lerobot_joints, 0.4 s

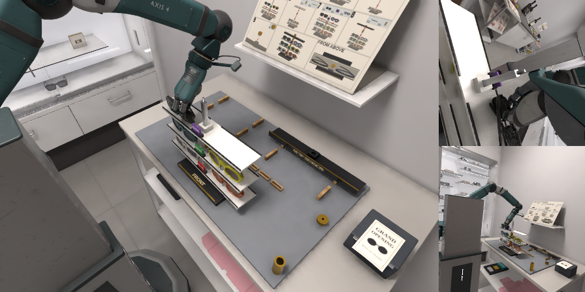R joints 98 41 78 99 145, 2 -458 264, 36 7 -93, -33 94 -6, 3, tips 15 37 124, 22 58 124, 4 52 125. Torso joints 719. Base. Camera -515 -158 712, 54 -44 -71, -66 -75 -3
{"j1.pos": 98.1, "j2.pos": 41.3, "j3.pos": 78.1, "j4.pos": 99.4, "j5.pos": 145.0, "grip.pos": 3, "thumb_x.pos": 15.4, "thumb_y.pos": 36.8, "thumb_z.pos": 124.1, "index_x.pos": 21.6, "index_y.pos": 58.0, "index_z.pos": 124.4, "middle_x.pos": 4.3, "middle_y.pos": 52.2, "middle_z.pos": 124.9, "t1.pos": 718.7, "forward.pos": 0.0, "left.pos": 0.0, "turn_left.pos": 0.0}

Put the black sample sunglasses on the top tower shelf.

{"j1.pos": 98.1, "j2.pos": 41.3, "j3.pos": 78.1, "j4.pos": 99.4, "j5.pos": 145.1, "grip.pos": 6, "thumb_x.pos": 15.4, "thumb_y.pos": 34.7, "thumb_z.pos": 124.2, "index_x.pos": 21.6, "index_y.pos": 60.1, "index_z.pos": 124.5, "middle_x.pos": 4.3, "middle_y.pos": 54.3, "middle_z.pos": 124.9, "t1.pos": 718.7, "forward.pos": 0.0, "left.pos": 0.0, "turn_left.pos": 0.0}
